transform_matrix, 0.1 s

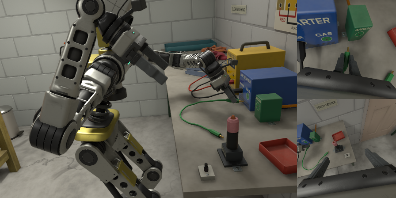R 273 -420 332, 71 0 -71, 0 -100 0, 110. L 545 -3 72, 53 -19 -83, -34 -94 0, 15. Base. Camera 308 -963 480, -13 92 -37, 99 10 -10
right matrix: 0.707 -0.001 0.707 0.273 0.000 -1.000 -0.002 -0.420 0.707 0.002 -0.707 0.332; gripper: 0.110
left matrix: 0.777 -0.338 0.531 0.545 -0.277 -0.941 -0.194 -0.003 0.565 0.004 -0.825 0.072; gripper: 0.015
base: 0.000 0.000 0.000

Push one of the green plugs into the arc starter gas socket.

left matrix: 0.812 -0.187 0.553 0.544 -0.153 -0.982 -0.109 0.023 0.564 0.004 -0.826 0.074; gripper: 0.000
